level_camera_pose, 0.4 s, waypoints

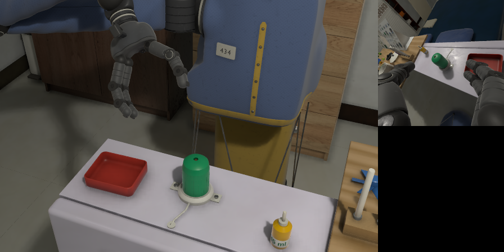R -80 559 857, 37 58 -73, -84 54 0, 119, tips 0 -74 177, 15 68 178, -15 68 178. Camera 1671, 0 60 80, 100 0 0
R480640464537558427416554500119t500500500i500500500m500500500

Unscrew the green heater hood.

R484639459528573437455568558095t500512500i500488500m500488500
